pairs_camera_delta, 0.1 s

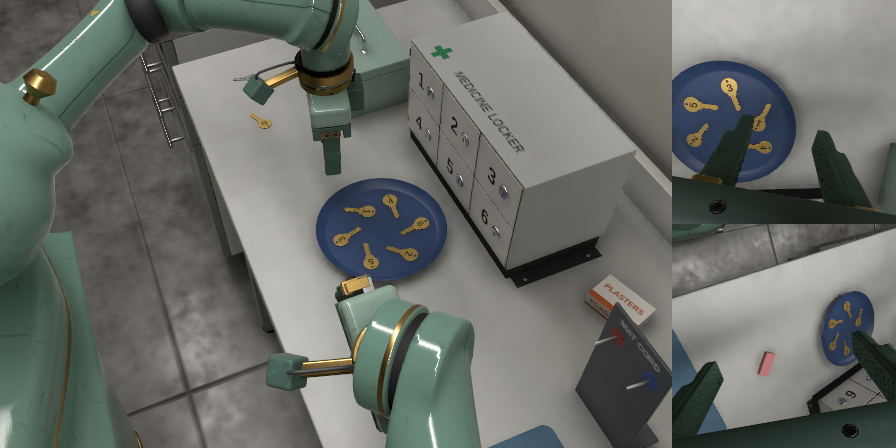R 30 124 688, -11 15 98, -32 -94 10, 110. L -8 -99 963, 4 62 78, -12 -77 62, 51. Camera 800, -5 -63 -78

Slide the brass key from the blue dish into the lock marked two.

R: position x=+10 y=-1 z=+11 rotation rx=+17.3 ry=-4.7 rz=+3.3 | L: position x=+32 y=+32 z=-11 rotation rx=+0.1 ry=+5.0 rz=+5.6 grip=-15
